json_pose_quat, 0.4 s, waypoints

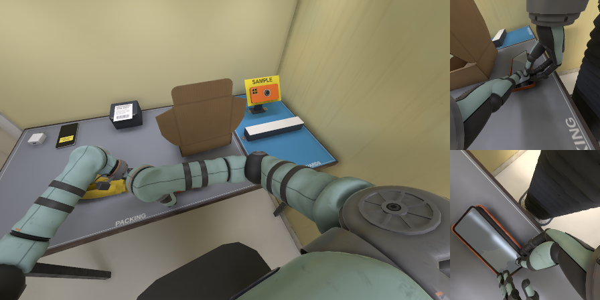R 423 3 34, 76 -13 -64, -64 4 -77, 0, tips 13 35 104, 18 45 105, 4 45 105. L 444 79 22, -43 4 -90, -23 96 15, 25, tips 47 -87 63, 23 -120 81, 2 -129 86. Base. Camera 115 -34 575, 56 -30 -77, -43 -90 4
{"right": {"position": [0.423, 0.003, 0.034], "rotation": [0.260, -0.606, 0.673, -0.334], "gripper": 0.000, "thumb": [0.013, 0.035, 0.104], "index": [0.018, 0.045, 0.105], "middle": [0.004, 0.045, 0.105]}, "left": {"position": [0.444, 0.079, 0.022], "rotation": [0.219, 0.128, -0.966, -0.048], "gripper": 0.025, "thumb": [0.047, -0.087, 0.063], "index": [0.023, -0.120, 0.081], "middle": [0.002, -0.129, 0.086]}, "base": [0.000, 0.000, 0.000]}

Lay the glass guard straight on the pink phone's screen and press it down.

{"right": {"position": [0.421, 0.003, 0.033], "rotation": [0.288, -0.593, 0.668, -0.346], "thumb": [0.013, 0.039, 0.103], "index": [0.017, 0.041, 0.104], "middle": [0.003, 0.044, 0.105]}, "left": {"position": [0.443, 0.079, 0.027], "rotation": [0.220, 0.127, -0.966, -0.054], "gripper": 0.021, "index": [0.023, -0.121, 0.081], "middle": [0.005, -0.124, 0.091]}}
